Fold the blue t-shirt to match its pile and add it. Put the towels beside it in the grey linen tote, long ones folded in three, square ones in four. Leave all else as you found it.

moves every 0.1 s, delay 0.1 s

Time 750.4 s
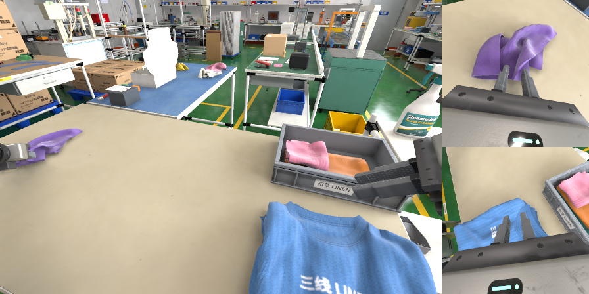C534 R555559304441569541555497584022e624544224 L333603383473561575594500533027e389547287 E520534

hold
L500500500
L500500500500500500493
L500500500500500500493
L500500500500500500495
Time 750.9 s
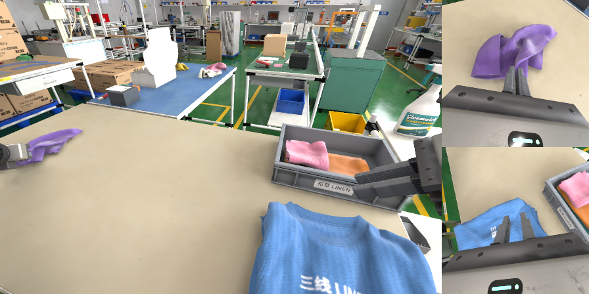C534 R555559304441569541555497584022e624544224 L333603383473561575594500533004e389547287 E520534

hold
hold
hold
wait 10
L499500499
hold
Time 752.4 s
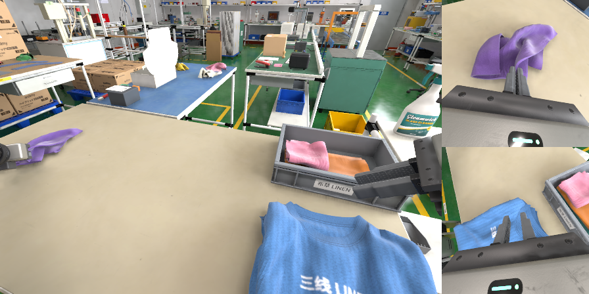C534 R555559304441569541555497584022e624544223 L333603383473561575594500533003e389547287 E520534

hold
hold
L505488497499500500500
L509478492498500499500
L510473487498500499500
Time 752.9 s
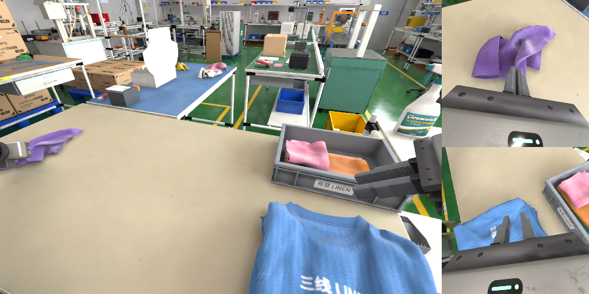C535 R555559304441569541555497584022e624544223 L334599381473562574594500534003e384541282 E520534

L512475489497500499500
L515477491496501499500
L518478491496501499500
L519478491496502499500
L519477492496502500500
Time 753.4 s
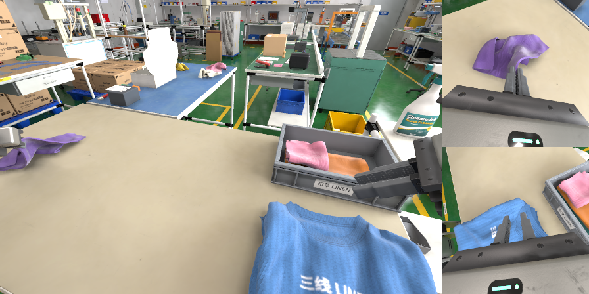C534 R555559304441569541555497584022e624544224 L343586376476567570595501532003e378534270 E520534

L519478493495502500500
L519478493495502500500
L519478492496502499500
L519478492496502499500
L519479492495502499500
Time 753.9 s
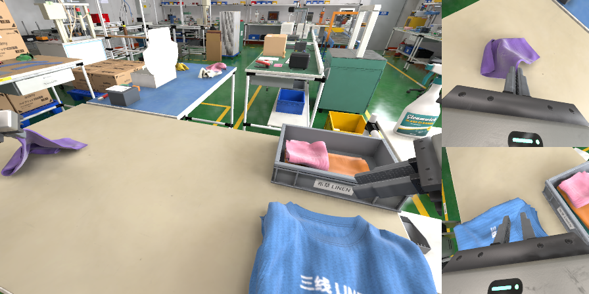C534 R555559304441569541555497584022e624544224 L353574371478572566596502529003e376532264 E520534

L520479493495502500500
R498500501500500501500 L522479492496502500500
R496500501 L524479492496503499500
R495501501501500502500 L525479492496503499500
R495501501 L526479493496503499500
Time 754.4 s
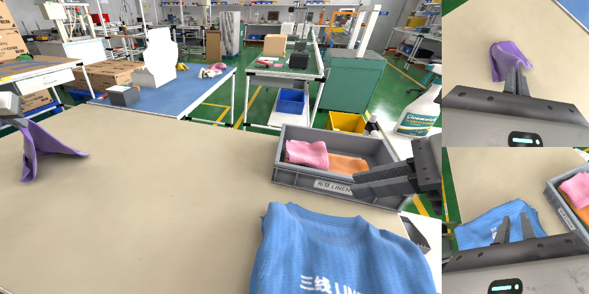C534 R554560305440568542555497584022e624544224 L365563367481577561597504525003e376531263 E520534

R495500502501500502500 L526479492496503499500
R495500502501500502500 L526480492496504499500
R495500502501500502500 L525480492496504499500
R495500501 L526479492496503499500
R495500501501500501500 L526479492496503499500
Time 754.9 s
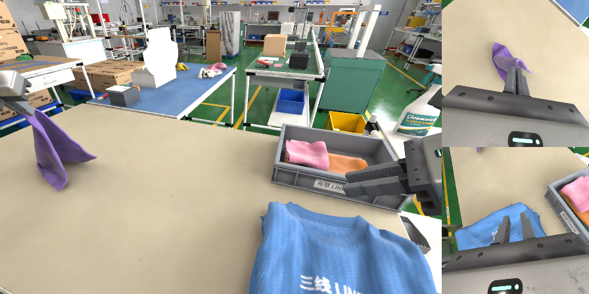C534 R551560306438566543555498584022e623545225 L378552363486582556598504519003e376531265 E520534

R495501501502501502500 L526480493496503499500
R496501501 L525479492496503499500
R496500501501500502500 L526479492496503499500
R495500502501500502500 L525479492496503499500
R495500502501500502500 L526480492496503499500
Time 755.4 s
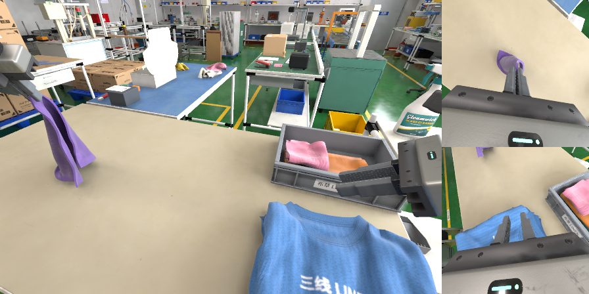C534 R548560306436562545556498583022e623546225 L392541359490586551599503514003e379531272 E520534

R493500502501500502500 L527482492497504498500
R491500502502500503500 L528483492497504498500
R490501502502500503500 L529484492497505498500
R490501502502500503500e500502501 L530484492497505499500e508493514
R490501502502500503500e499503502 L529484491497504499500
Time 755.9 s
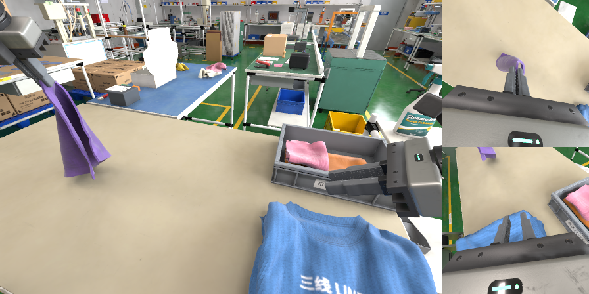C535 R544560307433558546556498583022e622548226 L407532354496589546600501506003e383529280 E520534

R490501502501500503500 L529484491497504498500
R490501502501501503500 L529485492497505498500
R491500503502501503500 L529485492497505498500
R491500503502500503500 L529484492497504498500
R490501502502500503500 L529484492497504498500e510485510
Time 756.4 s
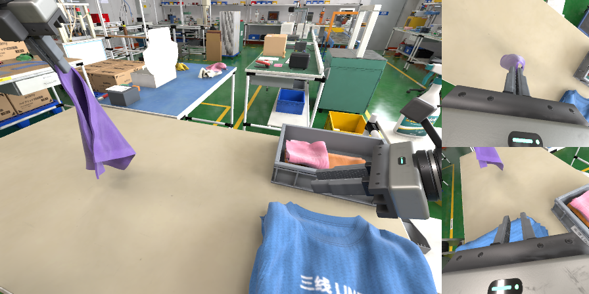C534 R539560309430553548556498583022e621550228 L423523350502591542600498499003e389525288 E520534

R490501502502500503500 L529484492497505498500e508480505
R490501502502500503500 L529483491497505498500e509479505
R490501502501500503500 L529484491497504499500e511479506
R490501503501500503500 L529485492497504499500e511480505
R489501503502500503500 L529487492498505498500
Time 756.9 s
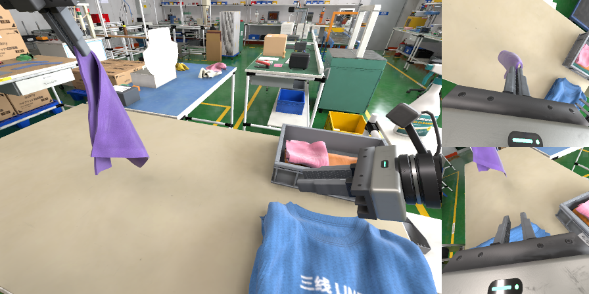C535 R533561310427547550556499583022e620553230 L438515345507593536600495491003e394513291 E520534

R487502503502501504500 L529488492498505498500
R486502503502501504500 L530489492498505498500e512484505
R486501503502500504500 L530489492498505498500e511479501
R486501503502500503500 L529489491498505499500e511478499
R485502503502500503500 L529489491497505499500e513478498
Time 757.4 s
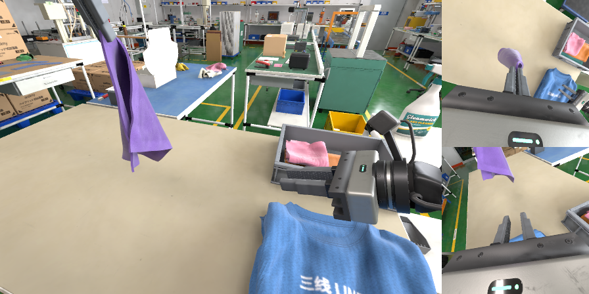C534 R526562312425541552557500582022e617556234 L454509341513594532598492483003e401504294 E520534

R485502503502500504500 L530490492497506498500e514477497
R486502503502500504500 L529490492498505498500e514481499
R491501502 L522492494499504499500
R494501501 L515496496499502499500
R496501501 L511498497499501498500
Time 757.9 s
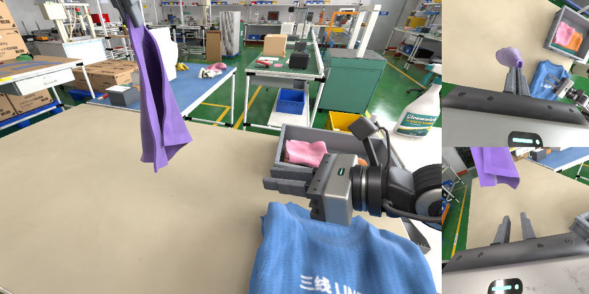C534 R520563313423536553557501582022e615559237 L467504337517595527597490476003e407496294 E520534

R496501501 L511498496
R497501501 L511497496500502499500
R497501501 L511498496500502499500
R498500501 L506499498
hold
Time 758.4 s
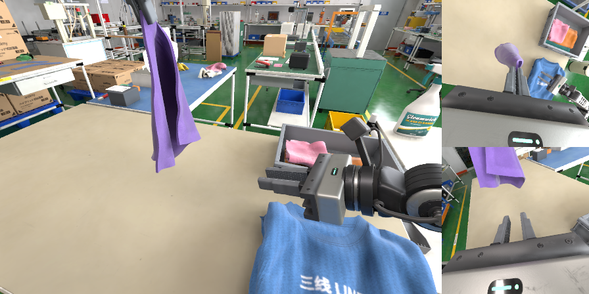C534 R518563313423536553557501582022e614560238 L472503336519595526596488475003e410494294 E520534

hold
hold
L500500500
hold
hold
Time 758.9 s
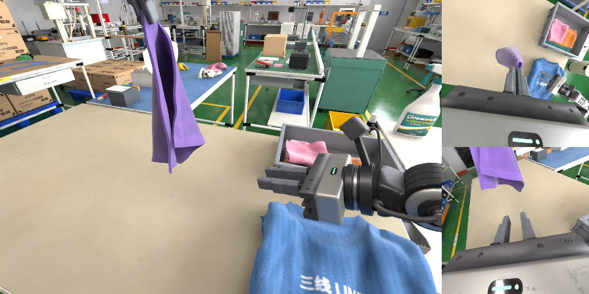C534 R518563313423536553557501582022e614560238 L472503336519595526596487475003e410494294 E520534

hold
hold
hold
hold
hold
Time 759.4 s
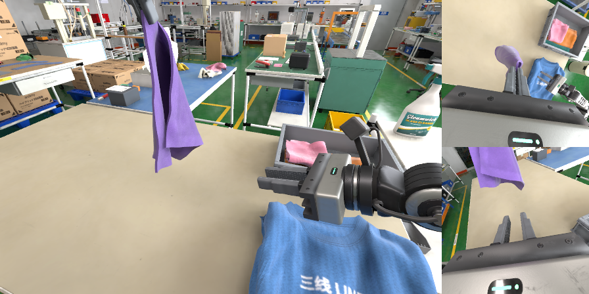C534 R518563313423536553557501582022e614560238 L472503336519595526596487475003e410494294 E520534

hold
hold
hold
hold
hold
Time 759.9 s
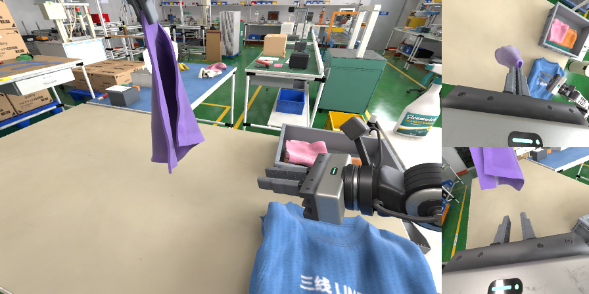C534 R518563313423536553557501582022e614560238 L472503336519595526596487475003e410494294 E520534

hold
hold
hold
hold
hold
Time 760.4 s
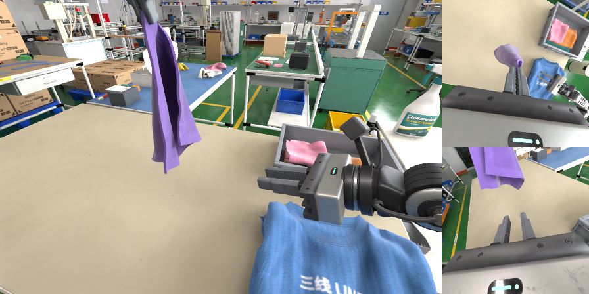C534 R518563313423536553557501582022e614560238 L472503336519595526596487475003e410494294 E520534

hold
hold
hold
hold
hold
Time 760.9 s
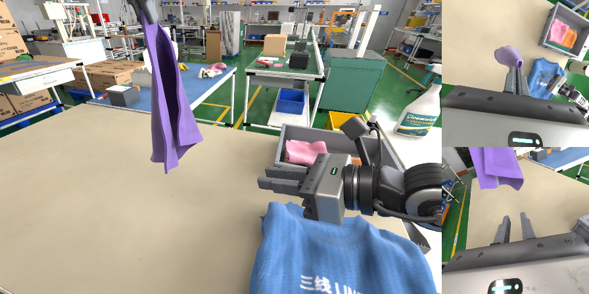C534 R518563313423536553557501582022e614560238 L472503336519595526596487475003e410494294 E520534

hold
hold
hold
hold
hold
